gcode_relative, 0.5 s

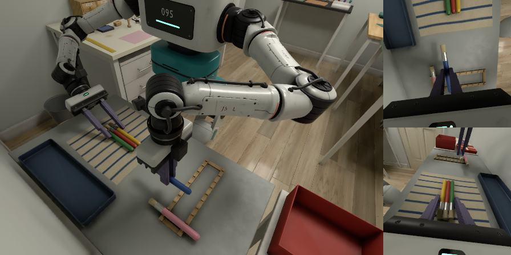R 429 -15 19, 1 84 -55, 100 -1 0, 48. L 478 272 72, 0 0 -100, -100 0 0, 15. Base. Camera 671 448 523, -60 -37 -71, -57 82 6

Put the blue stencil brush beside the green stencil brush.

T2 G91 G1 X-20.9 Y-127.1 Z8.2 A-0.2 B0.4 C-0.5 S0.0
